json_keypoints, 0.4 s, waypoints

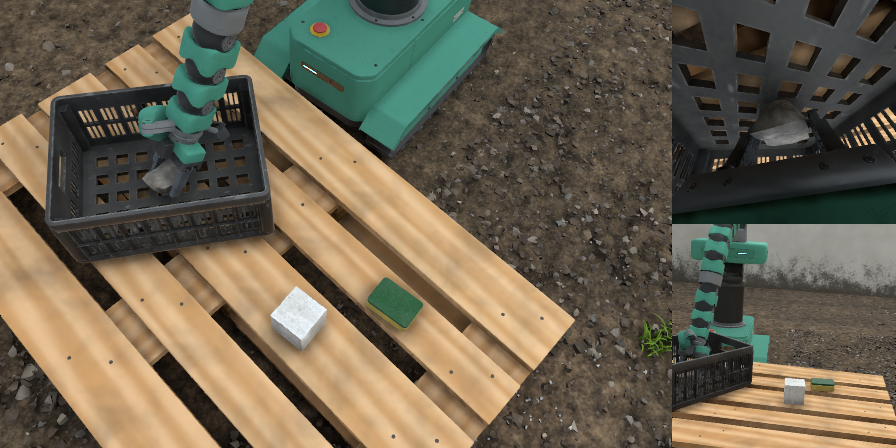R 707 -63 191, 50 -12 -86, 22 97 0, 64. Camera 1031 588 1217, -40 -26 -88, -61 79 4
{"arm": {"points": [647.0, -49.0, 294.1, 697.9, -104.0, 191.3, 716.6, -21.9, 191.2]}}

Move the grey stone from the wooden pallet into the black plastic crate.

{"arm": {"points": [647.5, -49.2, 281.6, 699.8, -99.7, 179.0, 716.5, -26.8, 178.9]}}
